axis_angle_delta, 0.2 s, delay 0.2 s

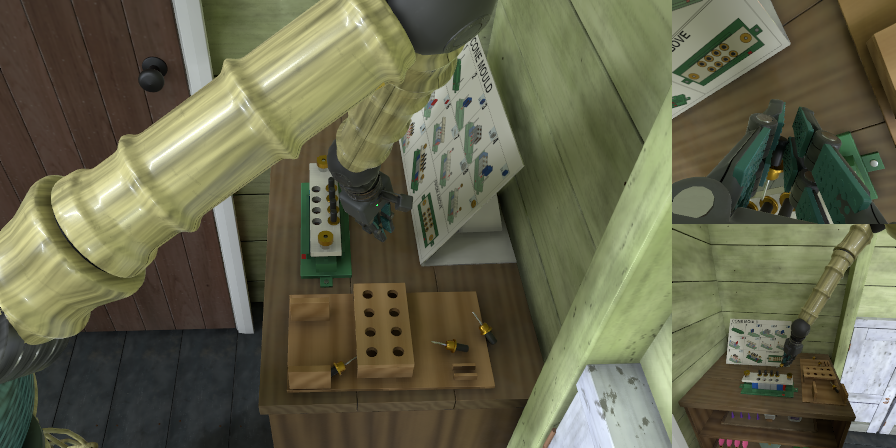R 652 -457 927, 30 -12 -95, -87 36 -32, 12. Base. Camera -162 -662 1852, 63 22 -74, 33 -94 0

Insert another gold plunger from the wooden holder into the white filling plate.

position: 3.0 5.0 4.9; rotation: -0.75 -0.45 0.49 30.4; gripper: 0.7
base: 0.0 0.0 0.0
